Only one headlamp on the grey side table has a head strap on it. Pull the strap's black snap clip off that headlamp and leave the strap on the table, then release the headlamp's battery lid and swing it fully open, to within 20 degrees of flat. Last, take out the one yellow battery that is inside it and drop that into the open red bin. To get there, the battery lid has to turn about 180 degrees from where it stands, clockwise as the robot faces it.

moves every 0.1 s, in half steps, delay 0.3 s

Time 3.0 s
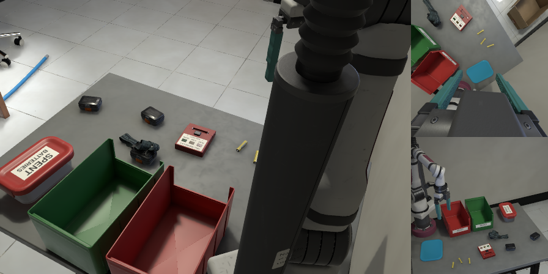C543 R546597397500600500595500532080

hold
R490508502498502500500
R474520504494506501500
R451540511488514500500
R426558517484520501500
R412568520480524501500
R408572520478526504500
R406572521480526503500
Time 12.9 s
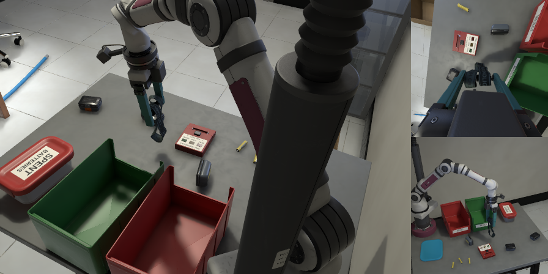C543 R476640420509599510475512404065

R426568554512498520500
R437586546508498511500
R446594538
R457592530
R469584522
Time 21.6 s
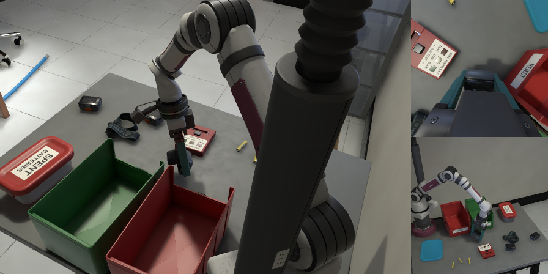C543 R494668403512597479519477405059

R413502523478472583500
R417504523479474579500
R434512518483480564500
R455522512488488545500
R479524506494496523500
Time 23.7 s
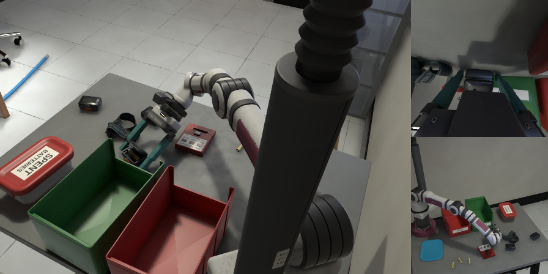C543 R462674411439555444568500426076

R493438493557488441460
R491444495555472444460
R489464498545446456460
R488484500529424469460
R488496500520412474461
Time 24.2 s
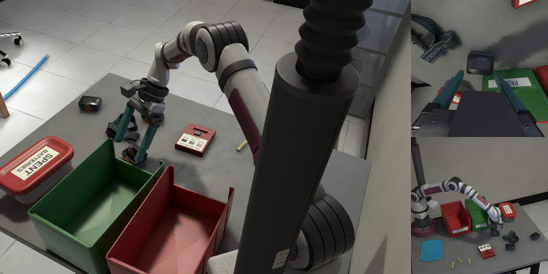C543 R460663410467589469570501428068

R490502500516410477500
R490502502516410477500
R488502502516410477500
R488502502516410475500
R490504502518414473500
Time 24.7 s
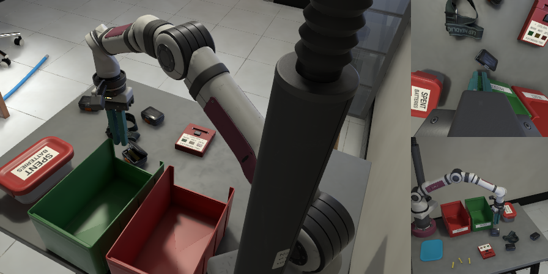C543 R457658410508599491599491486001

R495516505524430461500
R501528508532450452500
R503532508535474457500
R505526507529492470500
R505514503517500483500
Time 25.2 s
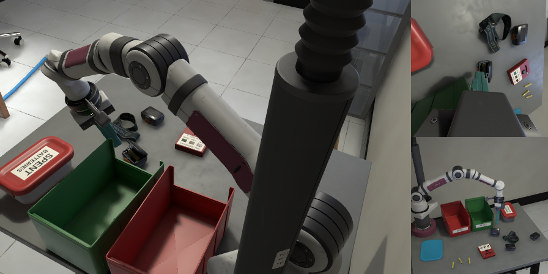C543 R455659410530593523575462554000

hold
R500500500
hold
R502502502
R507508507
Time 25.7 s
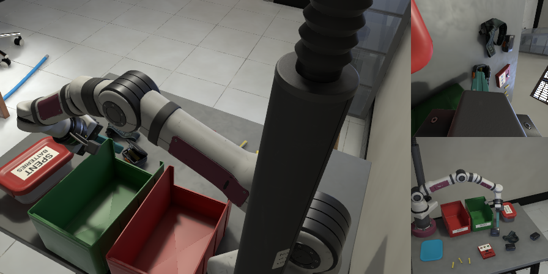C543 R456665412547576544556435552000

R514514512
R517514513
R512510512
R510508508
R507508507500500500510
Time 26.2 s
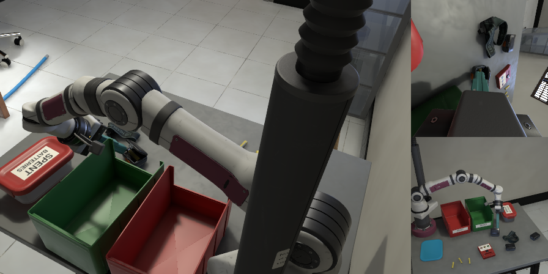C543 R457666413547576544556435552000

R505504505500500500508
R503498504498500502515
R505498505490500512500
R507498507479500522519
R507498507473500529500
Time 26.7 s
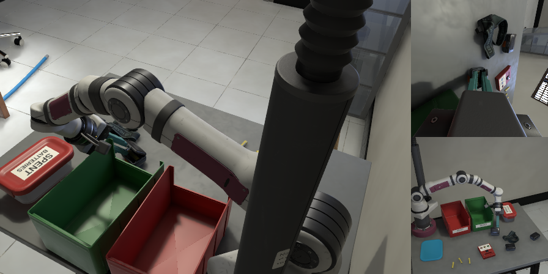C543 R460668415547576544556436552006

R509504506471500531511
R510504508471500531500
R509508506471500531509
R510508508473500531500
R510510508473500529506
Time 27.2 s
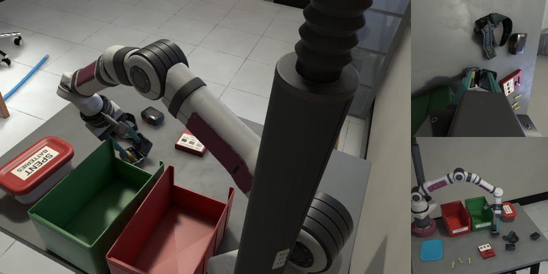C543 R462668417528592526568461563036

R507508507478500524500
R505508505483500519500
R503506504490500510500
hold
R502502500498500500500
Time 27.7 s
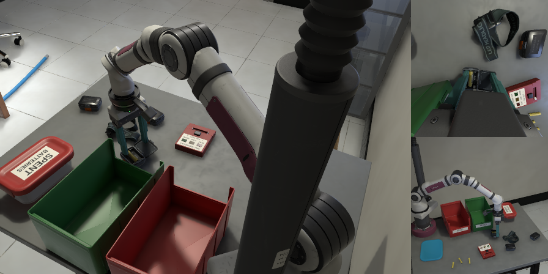C543 R464670419503600504573495568050

R502502500500500500500
hold
hold
R497492494500500500460
R494484487
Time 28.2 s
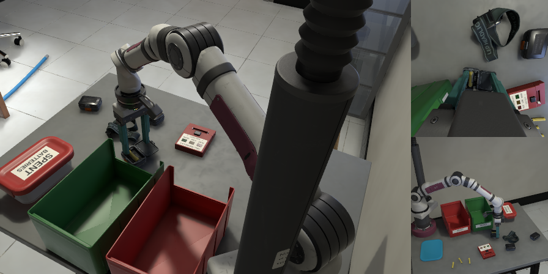C543 R464670420500600500574500568050

R488490478
R483502474
R489516482
R495522493
R500520500
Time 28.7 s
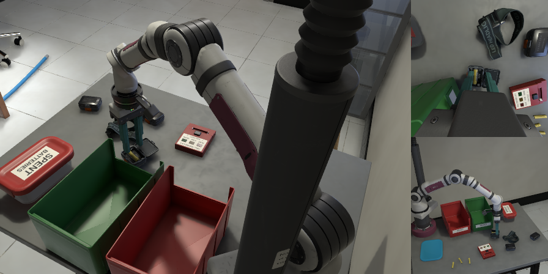C543 R462668416500600500574500568020

R500512500
R500506500
R500504500
hold
hold
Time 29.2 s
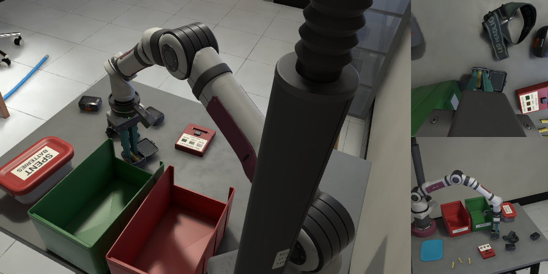C543 R461672415500600500574500568010

R500504500500500500490
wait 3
R500504500500500498500
R500506500497500494500
R500506500490500492500
R502506500483500485500
